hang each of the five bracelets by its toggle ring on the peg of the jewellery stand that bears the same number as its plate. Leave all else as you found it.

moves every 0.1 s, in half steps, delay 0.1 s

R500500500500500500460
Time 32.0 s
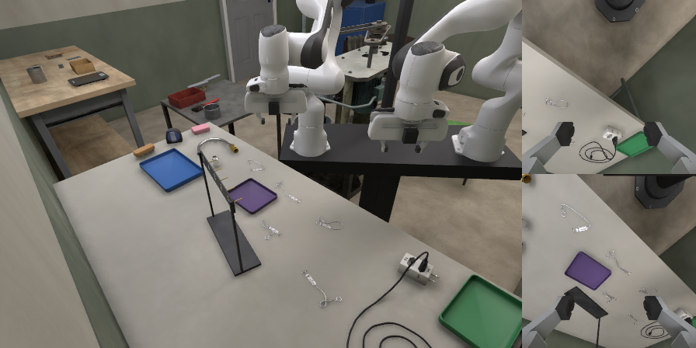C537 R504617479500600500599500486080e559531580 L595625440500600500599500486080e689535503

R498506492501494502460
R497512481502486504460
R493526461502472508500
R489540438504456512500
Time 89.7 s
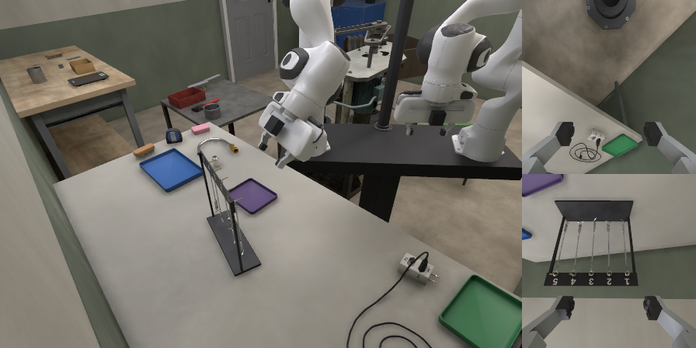C537 R498603406442576470545500411080e539527532 L616619451500600500599500486080e707526517

hold
hold
hold
hold
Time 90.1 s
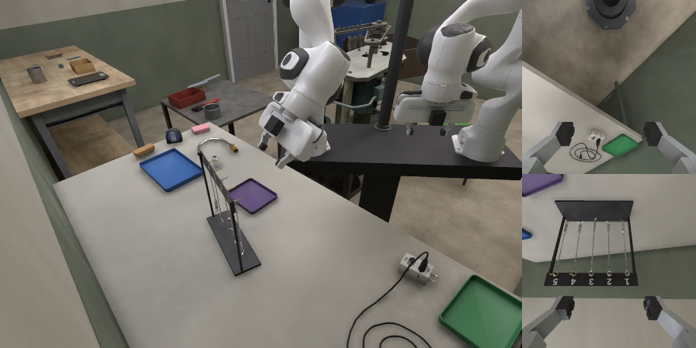C537 R498603406442576470545500411080e539527532 L616619451500600500599500486080e707526517

hold
hold
hold
hold
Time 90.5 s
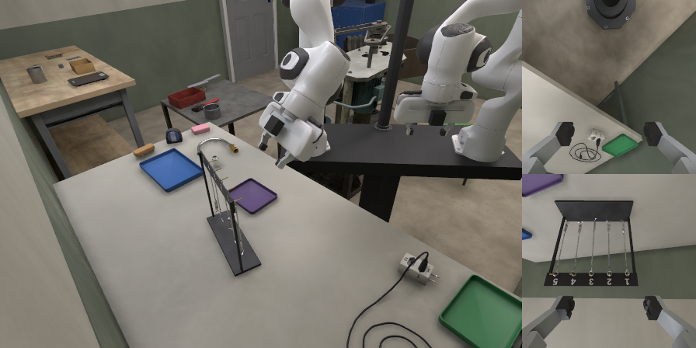C537 R498603406442576470545500411080e539527532 L616619451500600500599500486080e707526517

hold
hold
hold
hold
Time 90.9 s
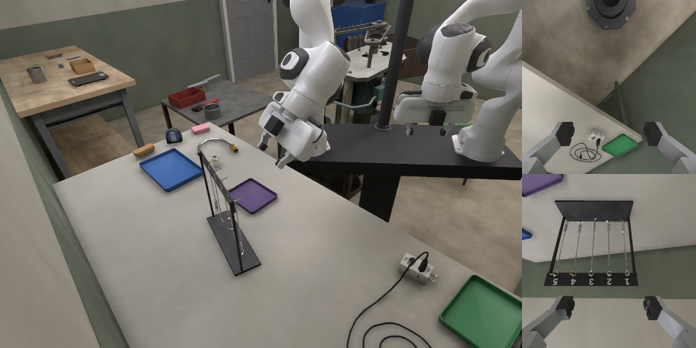C537 R498603406442576470545500411080e539527532 L616619451500600500599500486080e707526517

done
